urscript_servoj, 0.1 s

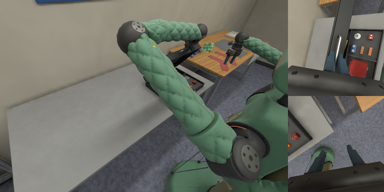R joints 111 103 -91 125 -83 108 -137, 446 -634 241, 0 0 -100, -34 -94 0, 61. L joints 121 12 -97 108 -96 61 8, 661 -264 371, 49 -38 -79, -85 -1 -53, 10. Torso joints 595. Base. Camera 142 593 772, 54 -48 -69, -63 -77 4
servoj([1.9357, 1.8000, -1.5892, 2.1814, -1.4496, 1.8914, -2.3972]) # right
rq_move(114) # right
servoj([2.1129, 0.2090, -1.6917, 1.8839, -1.6812, 1.0711, 0.1359]) # left
rq_move(232) # left
set_torso([0.595])
set_base([0.000, 0.000, 0.0000])

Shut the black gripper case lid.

servoj([1.9346, 1.8011, -1.5910, 2.1826, -1.4516, 1.8889, -2.3974]) # right
servoj([2.1264, 0.2056, -1.7061, 1.9312, -1.7139, 1.0663, 0.1920]) # left
rq_move(237) # left
set_torso([0.597])
set_base([0.000, 0.000, -0.0003])
